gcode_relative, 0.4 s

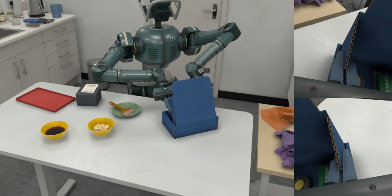R 582 -102 120, 85 5 -52, 5 -100 -2, 3. L 562 102 122, 85 11 -51, 14 -99 3, 2. Base. Camera 1720 -516 811, -86 22 -46, 26 97 -2

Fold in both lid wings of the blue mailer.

T1 G91 G1 X-8.3 Y6.1 Z-10.5 A0.8 B-6.1 C0.4 S0.0
T2 G91 G1 X-5.3 Y-0.9 Z-8.7 A0.5 B-6.6 C-0.2 S0.0
